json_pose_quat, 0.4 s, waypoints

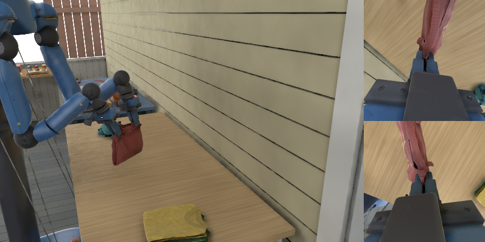R 448 -96 240, 34 23 -91, 85 -50 19, 10. L 515 29 241, 22 -1 -98, -86 47 -20, 10. Base. Camera 744 -1442 753, 0 95 -33, 100 -1 -3
{"right": {"position": [0.448, -0.096, 0.240], "rotation": [0.012, -0.840, -0.500, -0.210], "gripper": 0.010}, "left": {"position": [0.515, 0.029, 0.241], "rotation": [0.090, -0.510, 0.853, -0.061], "gripper": 0.010}, "base": [0.000, 0.000, 0.000]}

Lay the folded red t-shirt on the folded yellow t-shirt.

{"right": {"position": [0.442, -0.108, 0.240], "rotation": [0.000, -0.771, -0.603, -0.205], "gripper": 0.006}, "left": {"position": [0.474, 0.028, 0.241], "rotation": [0.100, -0.611, 0.780, -0.087], "gripper": 0.003}}
